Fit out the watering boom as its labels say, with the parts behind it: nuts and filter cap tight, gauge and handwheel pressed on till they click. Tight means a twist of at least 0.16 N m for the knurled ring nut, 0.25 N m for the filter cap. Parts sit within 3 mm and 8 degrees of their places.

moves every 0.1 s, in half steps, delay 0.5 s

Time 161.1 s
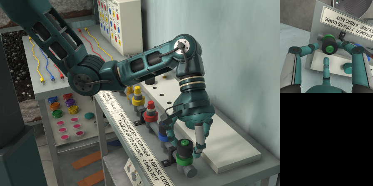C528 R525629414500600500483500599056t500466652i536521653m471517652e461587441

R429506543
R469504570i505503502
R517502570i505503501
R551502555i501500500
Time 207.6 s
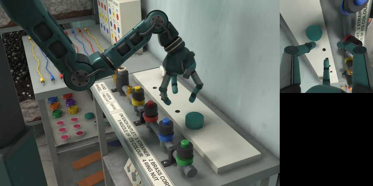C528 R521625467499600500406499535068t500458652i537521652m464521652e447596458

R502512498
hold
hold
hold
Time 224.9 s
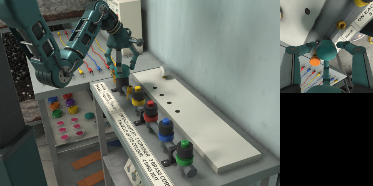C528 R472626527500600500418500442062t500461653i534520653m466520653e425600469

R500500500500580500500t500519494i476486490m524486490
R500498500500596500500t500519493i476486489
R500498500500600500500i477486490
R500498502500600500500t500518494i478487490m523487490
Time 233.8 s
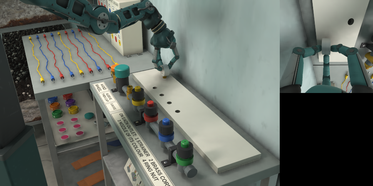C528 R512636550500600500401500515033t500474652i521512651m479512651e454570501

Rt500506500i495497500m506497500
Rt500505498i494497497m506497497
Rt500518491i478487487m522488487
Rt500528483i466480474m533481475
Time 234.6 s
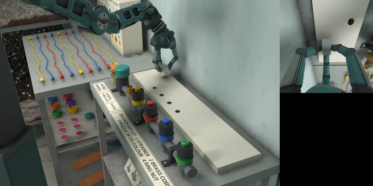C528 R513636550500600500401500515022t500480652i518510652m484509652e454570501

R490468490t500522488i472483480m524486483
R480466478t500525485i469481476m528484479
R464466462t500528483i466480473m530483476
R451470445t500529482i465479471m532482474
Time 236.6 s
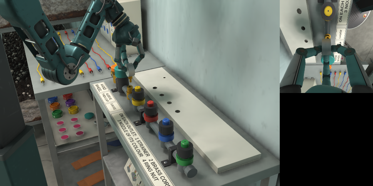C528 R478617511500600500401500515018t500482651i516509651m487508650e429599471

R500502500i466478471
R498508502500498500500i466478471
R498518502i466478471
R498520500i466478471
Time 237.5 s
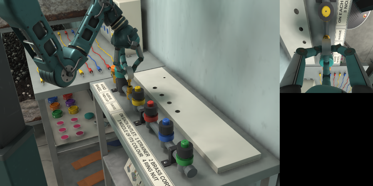C528 R478620511500600500401500516018t500482651i516509651m487508650e428599470

Rt501529482i465477470m531482475
Ri465476469
R500500500t501529481i465476468m532482474
R500506500i465476469
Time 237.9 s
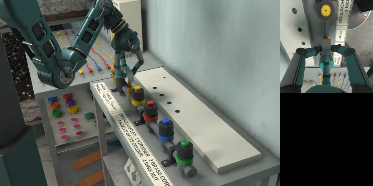C528 R478622511500600500401500515018t500482651i516509651m487508650e427600469

R500512500t501529482i465476469m532482475
R500516500t501530481i465476468
R500518500t501530481i464476468m532482474
R498520500t501530481i465476469m532482475
R498528498t501530481i465476469
R500532498t501530481i464476468m532482474
R500536498m534480470
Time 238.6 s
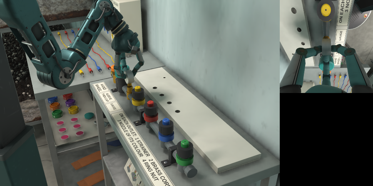C528 R478624511500600500401500515018t500482651i516509651m487508650e427600468

Rt500531479i462478467m535480468
Rt500532479i461478467
hold
hold
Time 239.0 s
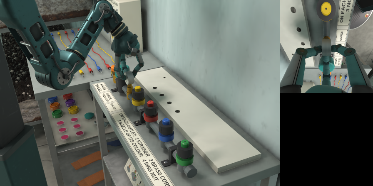C528 R478625511501600501401501515018t500482651i516509651m487508650e426600468

R500520498
R500510498
R500502498
R500496496
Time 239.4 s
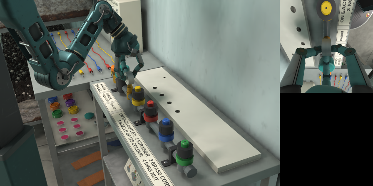C528 R478625511501600502401501515017t500482651i516509650m488507648e426600468

R500496496
hold
hold
R500498496t500517491i477487486m519489487
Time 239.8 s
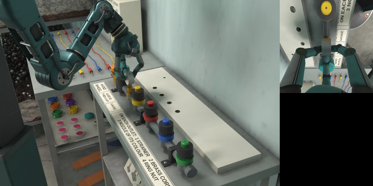C528 R478625511500600500401500515016t500482651i516509651m489507648e426600468

R500500496500498500500t500501500i499500500m501500500
Rt500499500i501500500m499500500
Rt500499500i501500500m499500500
Rt500499499i501500499m499500499
R500502498t500498499i501501499m499501499
Rt500490500i508505500m490506501
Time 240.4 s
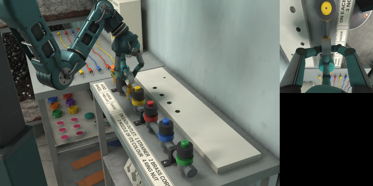C528 R478625511500600500401500515017t500482651i516509651m488507649e426600468

R500500498500498500500t500485501i513507501m483510503
R500490500500500500500t500490501i510506501m481511503
R498478502i505503501m481511503
R498462504500498500500m485509502
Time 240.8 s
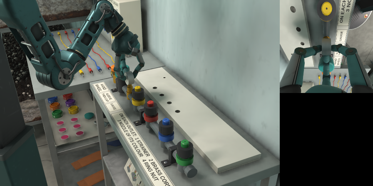C528 R478625511500600500401500514023t500478651i519511651m486508649e426600468

R494448502498490500500m489506502
R482440496498480500500m499500501
R466442488500472500500m507496500
R452460479500468500500m508495500
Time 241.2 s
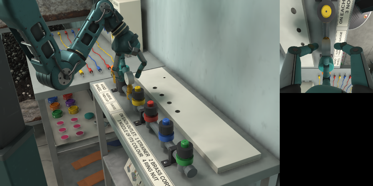C528 R478623510500600500401500515052t500466652i530517652m471517651e427600468

R444480475500466500500
R442498477500470500500
R446506481500478502500
R460512486
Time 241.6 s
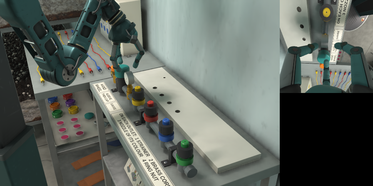C528 R475612510500600500400500502057t500466652i530517653m464521653e428599471

R474514490500500502500
R486512494500506500500
R494510498500508500500
hold
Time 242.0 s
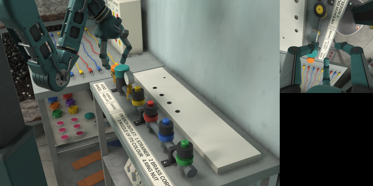C528 R463610505501600500402501481053t500466652i530517653m470518653e422601465

hold
hold
hold
hold
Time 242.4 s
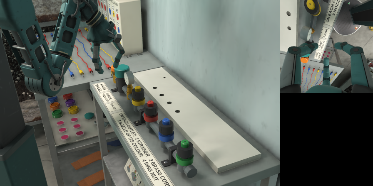C528 R459612504500600500401500483053t500466652i530517653m470517653e419602461

hold
hold
hold
hold
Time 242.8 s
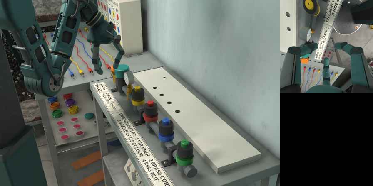C528 R459612504500600500401500484053t500466652i530517653m470517653e419602461

hold
hold
hold
hold
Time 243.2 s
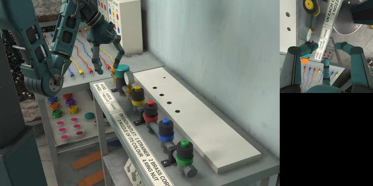C528 R459612504500600500401500484053t500466652i530517653m470517653e419602461

done
